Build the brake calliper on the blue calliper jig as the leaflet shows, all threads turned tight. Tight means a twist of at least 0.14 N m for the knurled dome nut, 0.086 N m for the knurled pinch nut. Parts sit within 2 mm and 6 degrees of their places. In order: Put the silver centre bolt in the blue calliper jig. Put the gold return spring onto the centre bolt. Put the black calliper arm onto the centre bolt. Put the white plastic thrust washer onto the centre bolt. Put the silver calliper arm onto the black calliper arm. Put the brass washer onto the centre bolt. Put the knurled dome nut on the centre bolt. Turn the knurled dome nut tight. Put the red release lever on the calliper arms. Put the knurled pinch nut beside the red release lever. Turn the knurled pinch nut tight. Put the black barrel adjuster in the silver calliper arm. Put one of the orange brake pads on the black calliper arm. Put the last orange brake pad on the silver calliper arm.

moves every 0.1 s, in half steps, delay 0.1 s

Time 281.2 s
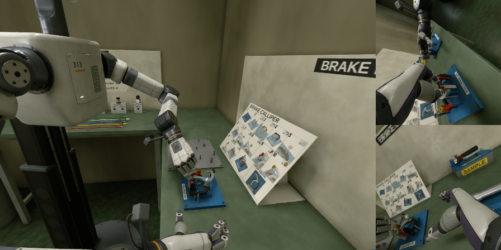C522 R509597327524536590597500474096t515488623i521606624m504606625r487607622l472604602e392575290 L504600375551586500489506599000t516464624i517443626m507455563r490457556l478458551e472550480

L502502496
hold
hold
L500502498
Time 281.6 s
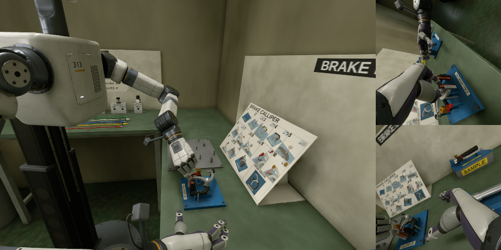C522 R509597327524536590597500474096t515488623i521606624m504606625r487607622l472604602e392575290 L504600374551586500489506599000t516464624i517443626m507455563r490457556l478458551e472550480

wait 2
Lt500495499i500505498
Lt501500500i500500501
Lt500502500i500498500
Lt501504500i500496500
hold
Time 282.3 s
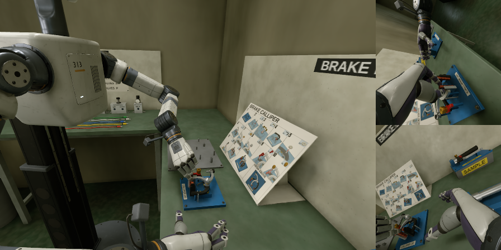C522 R509597327524536590597500474096t515488623i521606624m504606625r487607622l472604602e392575290 L503600374551586500489506599002t516466624i517442627m507455563r490457556l478458551e472550480

hold
hold
hold
L500492500
L500482500
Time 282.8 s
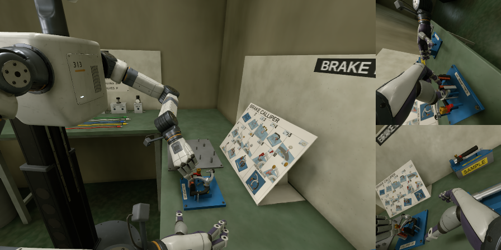C522 R509597327524536590597500474096t515488623i521606624m504606625r487607622l472604602e392575290 L504600374551586500489506599007t516469624i517439626m507455563r490457556l478458551e472550480

L500470500i500499500m500500501r500501501l500500501
L500462500t499499500i499499500m500502504r500502504l500502504
L500464500m500501504l500501503
Lm500501507r500502506l500501504
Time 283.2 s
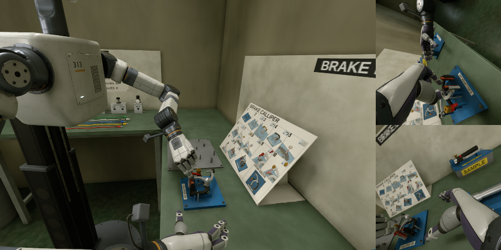C522 R509597327524536590597500474096t515488623i521606624m504606625r487607622l472604602e392575290 L504595374551586500489506599007t517469624i516438626m507455564r490458557l478459552e474548480

L502494500t499500500m500500504r500500504
Lr500500503l501502504
Lm500500502r500500502
R498498500 L500498500t499505500i499495499r500500502l501501503
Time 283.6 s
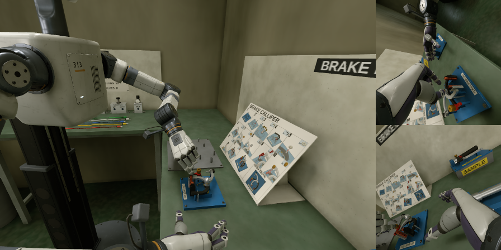C522 R509597327524536590597500474096t515488623i521606624m504606625r487607622l472604602e392575290 L504593374551586500489506599006t515468624i516438626m507456570r490459563l478460556e474547480

R494486494 L498484500t500517500i500483499m500500502r500500502
R489472487 L494466504t500526500i500474500m499500502r500500502
R481456481 L483450513t500522500i500479500m499500502
R475450478 L469444524m500500502
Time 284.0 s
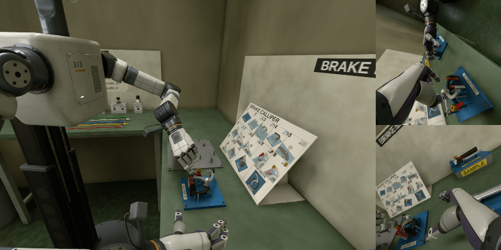C522 R508595326525536590596500474096t515488623i521606624m504606625r487607622l472604602e391574289 L503589374551586500489506599029t515483625i515422626m506457572r490459565l479461559e475545480

R475446477 L454446535
R475448478 L445450541
R479454481 L447458541e496476536
R483460483 L454462537
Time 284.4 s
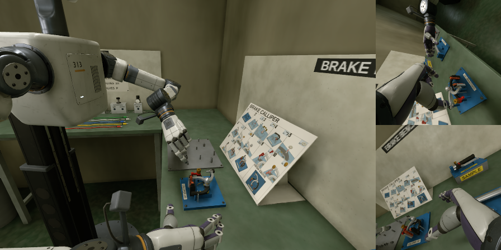C522 R504585322525537590596500474096t515488623i521606624m504606625r487607622l472604602e386568283 L495579380551586500489506599047t515496625i515411625m506457574r490459566l479461559e474541487

R487470485 L460470532
R490476491 L464476526
R494488496 L473480518
L481484515
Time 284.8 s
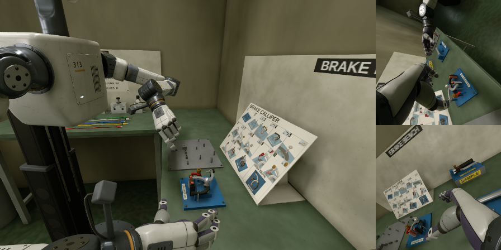C522 R501578319525536590596500474096t515488623i521606624m504606625r487607622l472604602e383564280 L487572387551586500489506599047t515496625i515411625m506457574r490459566l479461559e473538492

L490492507
hold
L500500500
L500500500
